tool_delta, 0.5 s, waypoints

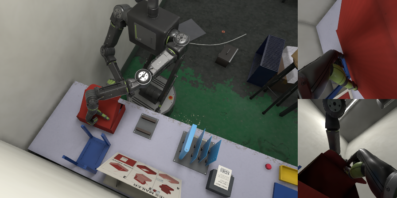R -242 1112 623, -52 -32 -79, 19 -95 26, 0, tips 16 45 122, 17 56 125, 7 45 63, -10 43 56, -22 42 51. L -286 1177 450, 50 81 -30, 86 -49 12, 69, tips 15 9 124, 12 -106 123, 7 -43 74, -10 -40 66, -22 -39 60. Base. Camera 1280, 1 89 46, 100 -1 0

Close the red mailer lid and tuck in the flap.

R503484506501497498500t503526485i506467482m500500500r500500500l500500500 L505501501499500503484i509514504m500500500r500500500l500500500 B500500500
